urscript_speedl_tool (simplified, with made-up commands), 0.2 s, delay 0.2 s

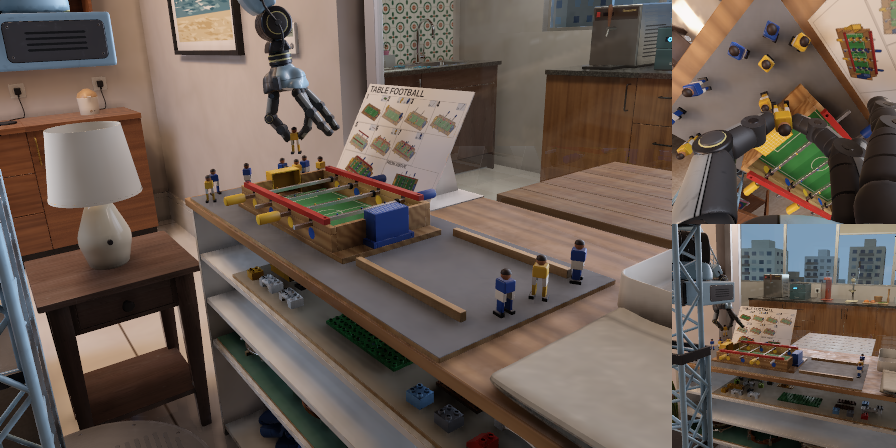R -125 252 1503, 11 99 -1, 96 -11 -24, 15, tips 0 -21 175, 30 105 171, 0 17 177, -30 103 173. Base. Camera 420, -2 32 95, 100 6 0

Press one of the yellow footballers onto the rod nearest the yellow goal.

speedl(in_tool([-0.169, 0.116, -0.002, 0.00, -0.13, 1.10]), a=5)
rq_move(254)
set_thumb([0.000, 0.000, 0.000])
set_index([0.000, -0.005, 0.001])
set_middle([0.000, 0.000, 0.000])
set_ring([0.000, 0.000, 0.000])
set_base([0.000, 0.000, 0.00])
